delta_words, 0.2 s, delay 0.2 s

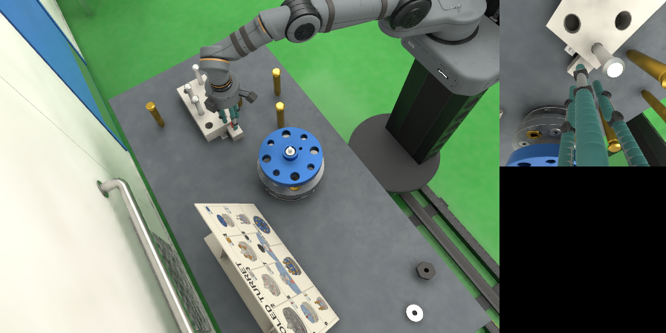R -172 1031 657, 0 100 0, -41 0 91, 36. Base. Camera 1122, -10 90 42, 99 11 0

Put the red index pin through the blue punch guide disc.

R left 1 down 16 near 1 tipaway 0 close 9
